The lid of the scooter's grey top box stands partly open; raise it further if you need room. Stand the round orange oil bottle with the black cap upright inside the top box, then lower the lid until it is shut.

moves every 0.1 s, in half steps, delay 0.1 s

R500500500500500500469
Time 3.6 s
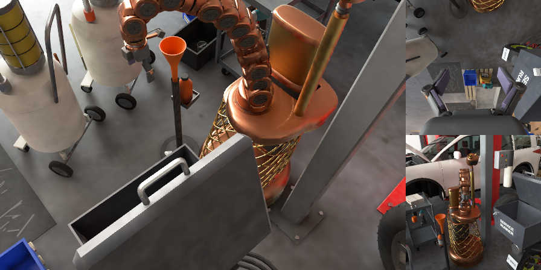C557 R451725461500600500567500426096e505667478

R512506510497500500500
R529518528496498499500
R546528548491498498500
R557536560490498496500
R564540566490498496500
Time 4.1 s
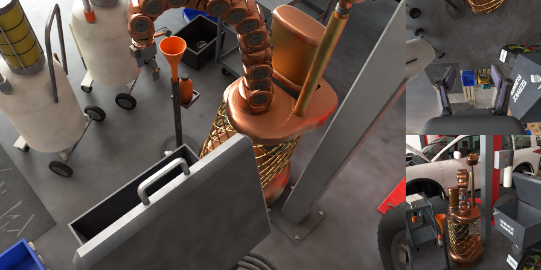C557 R457730468501600495568496427069e512665483

R567546569490498496500
R568548572490498496500
R569548573491498498500
R571550571491498498500
R568550572490498499500e555512568
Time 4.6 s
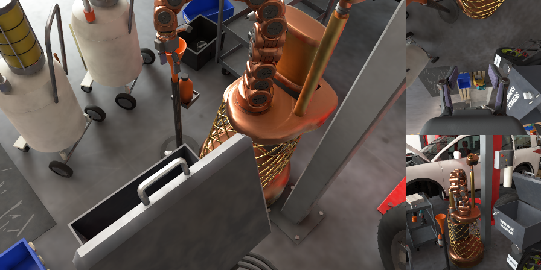C557 R475743487503599485569487429065e528665501

R568554572490498499500
R566554570492498501500
R567556569493498499500
R565556569492498501500
R562556569493498502500
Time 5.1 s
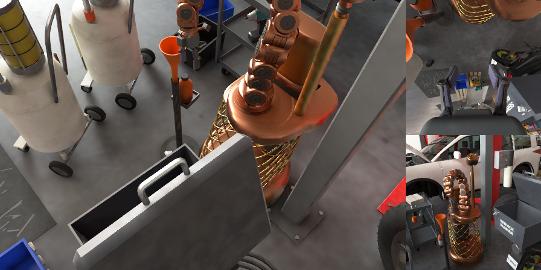C557 R492759506503597475570480432065e542670521

R560556565495498503500
R551556563496498505500
R547560562498498506500
R540562564496500507500
R529568567496498510500
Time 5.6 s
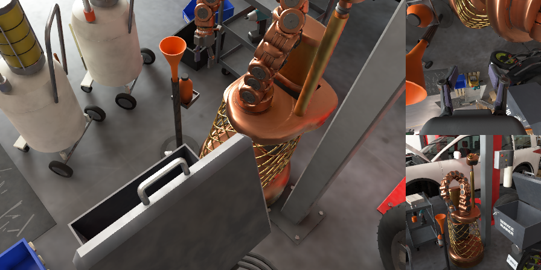C557 R506774523499595469572479434065e556680536

R515574571498498511500
R498578575500496513500
R481580574501496514500
R468580570501496514500
R455578567503496515500
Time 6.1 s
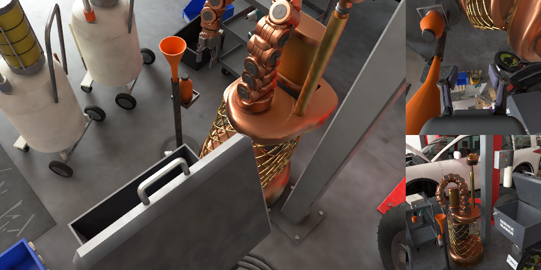C557 R506795541489593465576485437065e558695554

R447576565504496514500
R439572561505498515500
R436568556504498514500
R437564549504498514500
R446554541506498511500
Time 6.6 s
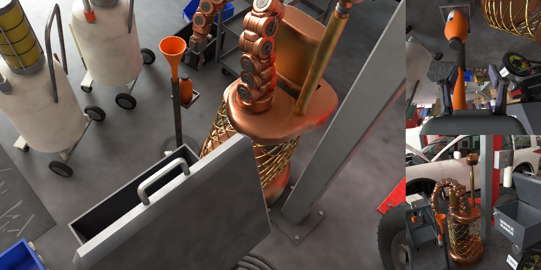C557 R492814557479591464580494440065e548712574

R458540530505498510500
R474522515
hold
hold
hold
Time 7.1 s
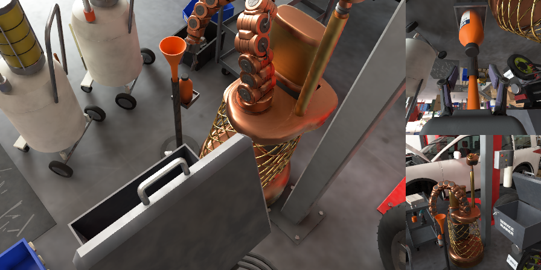C557 R485822562475590465581499441065e541721580

R500500500
R497514500
R496538499
R493560496
R492570493
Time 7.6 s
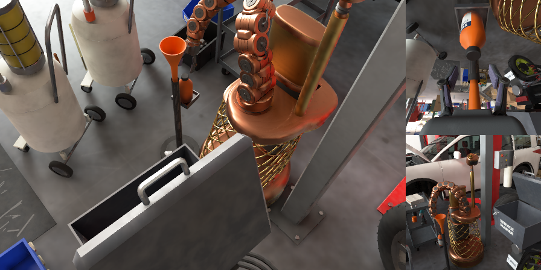C557 R484827562475590465581500441065e540723581

R491568492
R494554492
R495536493
hold
hold
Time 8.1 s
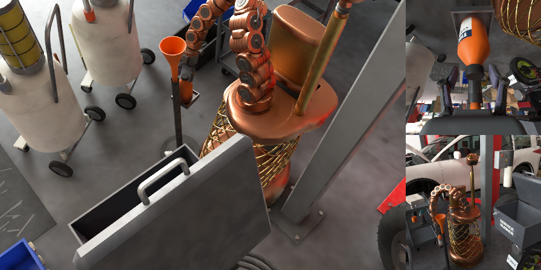C557 R482841561475590465581499441065e533734585

hold
hold
R501500498500500500460
R501500498500500500460
R500500500500500500460
R500500500500500500460
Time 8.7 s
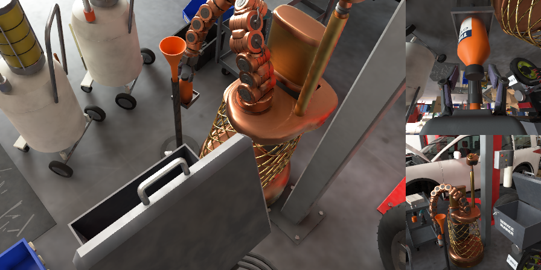C557 R482841561475591466581500441060e533734585

R500500500500500500460
R500500500500500500460
R498500499500500500490
R498500499502500501490
R500496500502500501490
